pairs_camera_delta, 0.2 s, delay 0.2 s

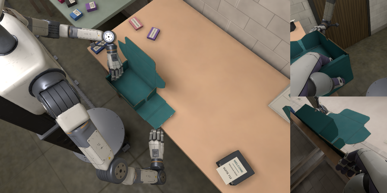R 56 219 1187, 16 -49 86, -19 -87 -46, 55, tips 15 12 124, 21 82 126, 4 82 126, -12 83 122, -27 84 109. L -200 -123 1264, -20 67 71, -46 -71 54, 3, tips 19 -55 122, 21 -75 125, 4 -71 125, -13 -66 121, -27 -68 109. Camera 1933, -7 -38 -92

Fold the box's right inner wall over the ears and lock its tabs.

R: position x=-7 y=-41 z=-55 rotation rx=-1.2 ry=-5.2 rz=-8.5 grip=+1 thumb thumb_x=+0 thumb_y=+0 thumb_z=+0 index index_x=+0 index_y=+0 index_z=+0 middle middle_x=+0 middle_y=+0 middle_z=+0 ring ring_x=+0 ring_y=+1 ring_z=+0 little little_x=+0 little_y=+0 little_z=+0 | L: position x=-2 y=+3 z=+10 rotation rx=-1.0 ry=-3.5 rz=+2.0 grip=-3 thumb thumb_x=-1 thumb_y=-16 thumb_z=-8 index index_x=+0 index_y=+13 index_z=-2 middle middle_x=+0 middle_y=+5 middle_z=-1 ring ring_x=+0 ring_y=+1 ring_z=+0 little little_x=-1 little_y=+0 little_z=+0
